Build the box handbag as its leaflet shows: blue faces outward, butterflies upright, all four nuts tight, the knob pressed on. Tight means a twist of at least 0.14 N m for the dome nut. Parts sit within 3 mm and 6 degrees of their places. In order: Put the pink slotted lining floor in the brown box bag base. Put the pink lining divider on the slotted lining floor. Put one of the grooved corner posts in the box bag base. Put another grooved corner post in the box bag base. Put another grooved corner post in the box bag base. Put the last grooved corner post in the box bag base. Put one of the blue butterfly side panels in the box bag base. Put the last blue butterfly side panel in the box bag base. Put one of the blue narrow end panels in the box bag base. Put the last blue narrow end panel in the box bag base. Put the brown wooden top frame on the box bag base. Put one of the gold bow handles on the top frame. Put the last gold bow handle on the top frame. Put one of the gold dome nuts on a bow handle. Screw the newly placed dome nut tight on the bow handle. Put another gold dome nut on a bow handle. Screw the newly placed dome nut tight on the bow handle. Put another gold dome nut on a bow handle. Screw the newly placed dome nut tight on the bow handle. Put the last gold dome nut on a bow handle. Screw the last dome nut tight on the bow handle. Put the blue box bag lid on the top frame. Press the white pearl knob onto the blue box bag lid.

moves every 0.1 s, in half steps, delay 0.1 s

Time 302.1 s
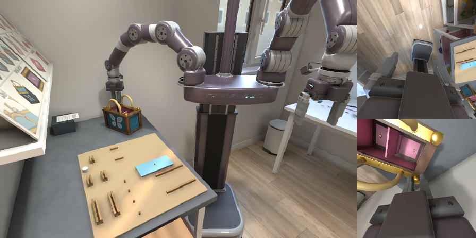C526 R404609526500600499400500499019e452508501 L604562377500600499400500499094e607461431

hold
hold
hold
hold
hold
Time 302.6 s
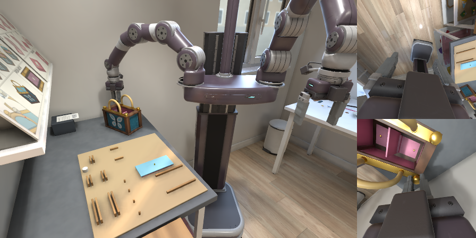C526 R404608526500600499400500499019e452507501 L604562377500600499400500499094e607461431

R500494500
R503490501
hold
hold
R502496499
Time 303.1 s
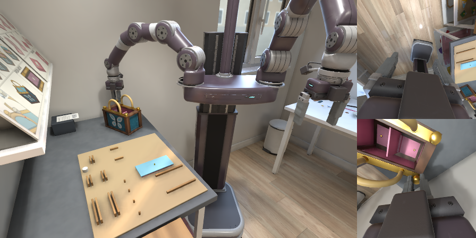C526 R404608526500600499400500499019e452506501 L604562377500600499400500499094e607461431

hold
hold
hold
R500500500
R499502498499500498500
R499504498
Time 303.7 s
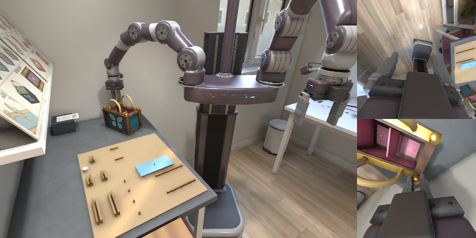C526 R404608526501600499400501499019e452507501 L604562377500600499400500499094e607461431

R502506499
R502506499
R502498499
hold
hold
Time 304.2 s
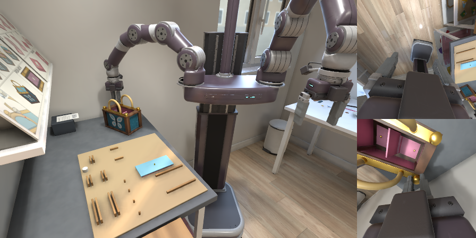C526 R404609526501600499400501499019e452508501 L604562377500600499400500499094e607461431

hold
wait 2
R503492501
R502488499
hold
hold
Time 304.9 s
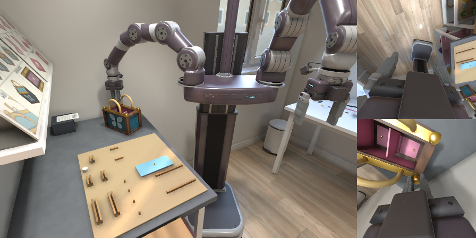C526 R404607526501600499400501499019e452507501 L604562377500600499400500499094e607461431

R503498501
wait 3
R502500499
R501504497
R502506496501500502500
R502506499
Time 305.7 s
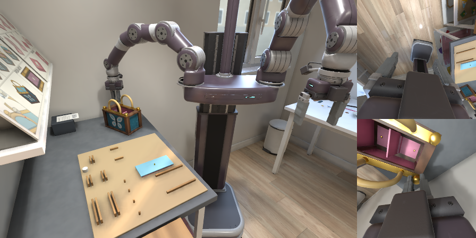C526 R404608525501600499400501499019e452507501 L604562377500600499400500499094e607461431

R502506499
R502510499
R502508499
R502498499
hold
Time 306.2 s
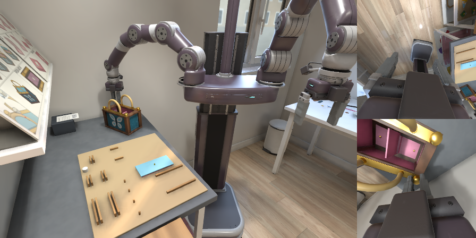C526 R404609525500600499400500499019e452508501 L604562377500600499400500499094e607461431

hold
hold
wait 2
R502498499500548500508
R502498499500598500500
R502498499500616500500
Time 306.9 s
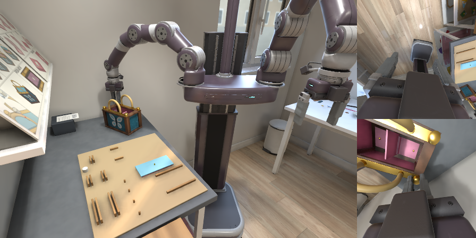C526 R404609525500600499403500523019e452508501 L604562377500600499400500499094e607461431

R502498499500618500500
R502498499500618500500
R503498501500618500500
R503498501500618500500
R503498498500618500500
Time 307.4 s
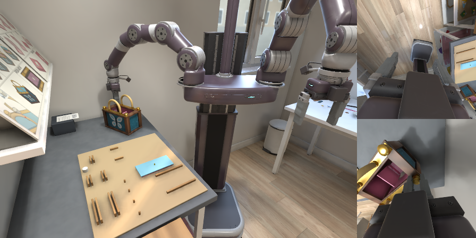C526 R404609526500600499475501597020e452508501 L604562377500600499400500499094e607461431

R503498498500618500500
R503498498500618500500
R503498498500620500500
R503498498500612500500
R503498498500586500500
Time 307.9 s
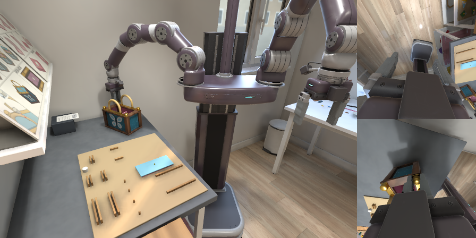C526 R404609526500600500575500566020e451508501 L604562377500600499400500499094e607461431

R503498498500556500500
R502498496500542500500
R502498496500540500500
R502498496500538500500
R503498498500544500500
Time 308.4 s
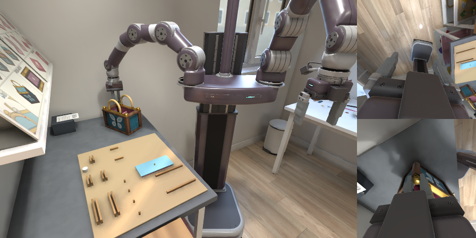C526 R404609526500600500598500521020e451508501 L604562378500600499400500499094e607461431

R503498498500570500500
R503498498500600500500
R501498497500614500500
R501498497500618500500
R501498497500618500500
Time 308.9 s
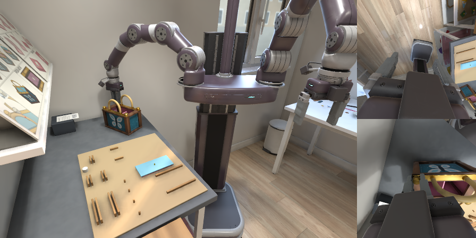C526 R404610526501600500583499444020e451508501 L604562377500600499400500499094e607461431

R502498499500618500500
R502500499500618500500
R502500499500608500510
R500500500500554500509
R500500500500494500500
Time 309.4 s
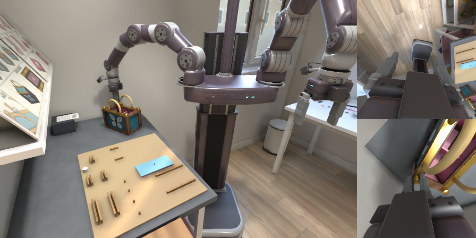C526 R404610526501600499496499400020e451508501 L604562377500600499400500499094e607461431

R500500500500466500500
R500500500501460502500
R502498499501458502500
R503496501500454500500
R503496501500428500500
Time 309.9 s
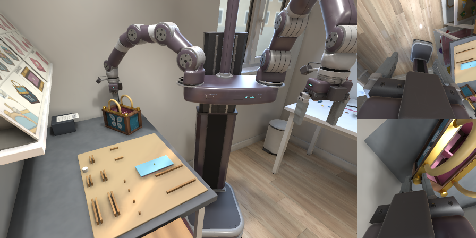C526 R404610525501600500527499404029e451508501 L604562377500600499400500499094e607461431

R503498501498400501500
R502498499498386501500
R502498499500382500500
R502498499500382500500
R502498499500382500500
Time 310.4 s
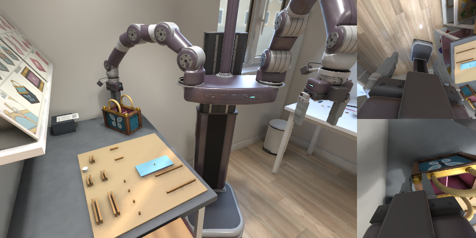C526 R404610526501600500594499466029e451508501 L604562377500600499400500499094e607461431

R503498501500382500500
R503498501500382500500
R503498501500384500500
R502498499500384500500
R502498499500382500500
